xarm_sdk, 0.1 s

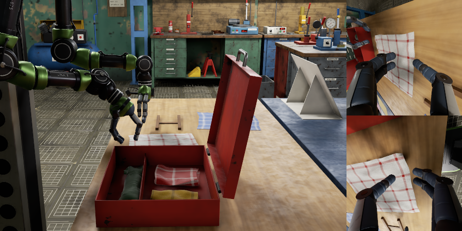R 349 -102 64, 17 -1 -99, -98 8 -17, 37, tips 0 -28 146, 12 26 146, -12 26 146. L 386 147 75, -3 -68 -73, 5 73 -68, 36, tips 0 27 145, 12 -26 147, -12 -26 147. Base. Camera 519 -1531 545, 0 96 -27, 100 0 0
right.set_servo_cartesian([349.3, -102.0, 64.1, -170.1, 0.0, -94.5])
right.set_gripper_position(247)
right.move_thumb(0.0, -27.6, 145.6)
right.move_index(11.5, 25.9, 146.3)
right.move_middle(-11.5, 26.4, 146.4)
left.set_servo_cartesian([386.0, 147.2, 74.7, -137.2, 0.6, 176.6])
left.set_gripper_position(243)
left.move_thumb(0.0, 27.1, 145.3)
left.move_index(11.5, -26.1, 146.7)
left.move_middle(-11.5, -26.1, 147.0)
base.move(0.0, 0.0, 0.0)

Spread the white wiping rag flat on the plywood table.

right.set_servo_cartesian([357.3, -103.0, 77.6, -171.7, 0.0, -93.5])
right.set_gripper_position(250)
right.move_thumb(0.0, -28.0, 145.5)
right.move_index(11.5, 26.2, 146.2)
right.move_middle(-11.5, 26.0, 146.3)
left.set_servo_cartesian([389.0, 145.0, 85.4, -144.0, 1.4, 167.5])
left.set_gripper_position(247)
left.move_thumb(0.0, 27.4, 145.3)
left.move_index(11.5, -26.8, 146.6)
left.move_middle(-11.5, -26.5, 147.0)
base.move(0.0, -0.2, 0.0)
